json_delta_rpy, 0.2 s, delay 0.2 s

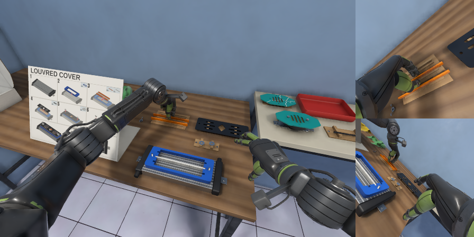R 460 -87 108, 44 22 -87, 77 41 49, 96, tips 15 -10 124, 24 103 125, 6 104 125, -10 40 66, -21 39 60. L 681 229 29, -1 -2 -100, -100 0 1, 14, tips 15 -33 124, 23 -61 125, 7 -62 125, -10 -40 66, -21 -39 59. Base. Camera 104 24 526, 73 22 -64, 28 -96 0

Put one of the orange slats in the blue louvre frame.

{"left": {"grip": 0.09, "thumb": {"thumb_x": 0.0, "thumb_y": -2.5, "thumb_z": 0.9}, "index": {"index_x": 0.0, "index_y": 4.1, "index_z": 1.0}, "middle": {"middle_x": -0.1, "middle_y": 5.8, "middle_z": -0.1}}}
